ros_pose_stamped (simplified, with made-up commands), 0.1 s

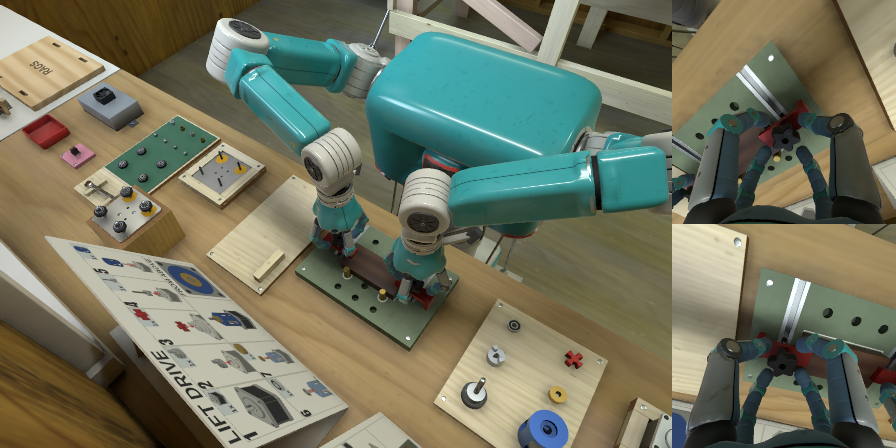R 418 -66 64, -1 -1 -100, 49 87 -1, 40, tips 0 -27 123, 27 0 123, 0 26 123, -27 0 123. L 418 96 66, 0 0 -100, -11 99 0, 46, tips 0 29 123, 29 0 123, 0 -30 123, -29 0 123. Base. Camera 768 258 735, -44 -42 -79, -61 79 -7
right_pose: {position: {x: 0.4180, y: -0.0659, z: 0.0644}, orientation: {x: -0.254, y: -0.967, z: 0.006, w: 0.004}}
right_gripper: {position: 0.0397}
right_thumb: {thumb_x: 0.0000, thumb_y: -0.0267, thumb_z: 0.1229}
right_index: {index_x: 0.0265, index_y: 0.0000, index_z: 0.1230}
right_middle: {middle_x: 0.0000, middle_y: 0.0264, middle_z: 0.1233}
right_ring: {ring_x: -0.0266, ring_y: 0.0000, ring_z: 0.1230}
left_pose: {position: {x: 0.4182, y: 0.0965, z: 0.0664}, orientation: {x: -0.057, y: 0.998, z: -0.001, w: 0.001}}
left_gripper: {position: 0.0456}
left_thumb: {thumb_x: 0.0000, thumb_y: 0.0293, thumb_z: 0.1232}
left_index: {index_x: 0.0292, index_y: 0.0000, index_z: 0.1228}
left_middle: {middle_x: 0.0000, middle_y: -0.0296, middle_z: 0.1228}
left_ring: {ring_x: -0.0292, ring_y: 0.0000, ring_z: 0.1228}
base: {forward: 0.0000, left: 0.0000, turn_left: 0.000}

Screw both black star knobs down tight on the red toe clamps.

right_pose: {position: {x: 0.4181, y: -0.0664, z: 0.0640}, orientation: {x: 0.005, y: -1.000, z: 0.004, w: 0.006}}
right_gripper: {position: 0.0399}
right_thumb: {thumb_x: 0.0000, thumb_y: -0.0268, thumb_z: 0.1229}
right_index: {index_x: 0.0267, index_y: 0.0000, index_z: 0.1229}
right_middle: {middle_x: 0.0000, middle_y: 0.0265, middle_z: 0.1233}
right_ring: {ring_x: -0.0263, ring_y: 0.0000, ring_z: 0.1230}
left_pose: {position: {x: 0.4179, y: 0.0969, z: 0.0661}, orientation: {x: -0.057, y: 0.998, z: -0.002, w: 0.001}}
left_gripper: {position: 0.0460}
left_thumb: {thumb_x: 0.0000, thumb_y: 0.0296, thumb_z: 0.1232}
left_index: {index_x: 0.0295, index_y: 0.0000, index_z: 0.1229}
left_middle: {middle_x: 0.0000, middle_y: -0.0299, middle_z: 0.1229}
left_ring: {ring_x: -0.0295, ring_y: 0.0000, ring_z: 0.1229}
base: {forward: -0.0001, left: 0.0000, turn_left: 0.001}
